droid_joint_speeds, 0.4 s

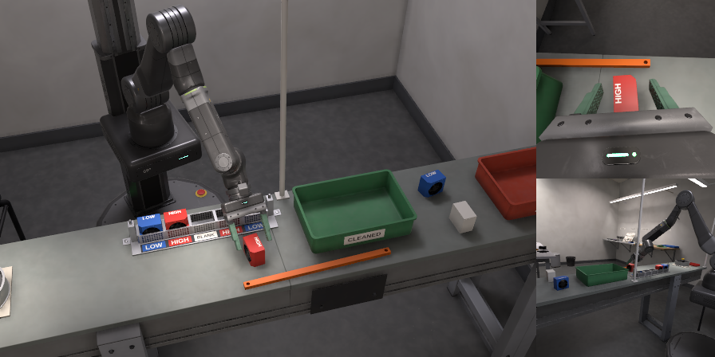R joints -4 44 87 120 -9 67, 681 48 815, 71 -9 -70, -12 -99 0, 76. Torso joints 363. Base. Camera 1651 -447 2097, -63 35 -69, 49 87 -1

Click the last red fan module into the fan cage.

[0.01, 0.09, -0.02, 0.08, 0.01, -0.06, 0.67, 0.000, 0.000, 0.000, 0.000]
